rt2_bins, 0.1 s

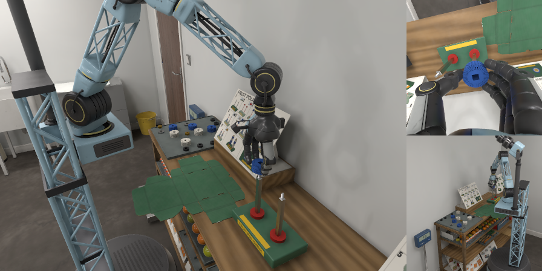R 450 -562 270, 0 0 -100, 43 90 0, 52, tips 0 -36 176, 30 30 177, 0 40 179, -30 30 177. Base. Camera -86 -1053 740, 48 75 -45, 83 -56 -5

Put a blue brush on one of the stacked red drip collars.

0 127 127 125 128 128 126 194 128 128 128 128 128 128 128 127 127 128 128 128 128 128 128
